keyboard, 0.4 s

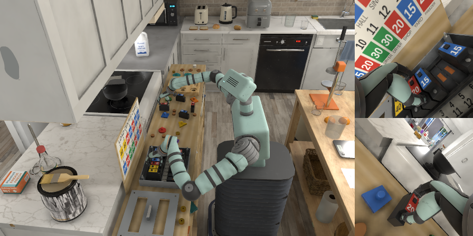R -146 1108 1718, 0 100 0, -99 0 11, 43, tips 12 11 104, 18 66 105, 3 67 105. L -172 1110 1099, -1 100 -1, 99 1 -12, 43, tips 12 -12 104, 17 -66 105, 3 -67 105. Base. Camera 2012, -2 58 81, 100 4 0

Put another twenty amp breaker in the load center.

R> r57 w1 x15 L> x15
